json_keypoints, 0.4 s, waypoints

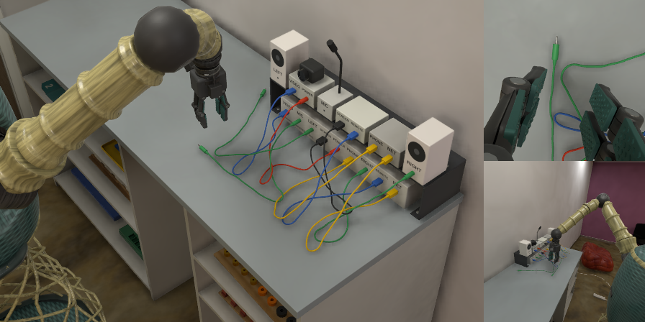R 642 -203 998, 2 4 -100, 97 -24 1, 46. Base. Camera -214 -1402 2202, 45 57 -68, 76 -65 -4
{"arm": {"points": [639.3, -207.9, 1117.5, 609.7, -195.0, 997.3, 674.1, -211.0, 998.0]}, "base": [0.0, 0.0, 0.000]}

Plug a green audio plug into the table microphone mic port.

{"arm": {"points": [631.3, -205.3, 1020.6, 599.4, -197.7, 900.5, 665.5, -202.8, 900.9]}}
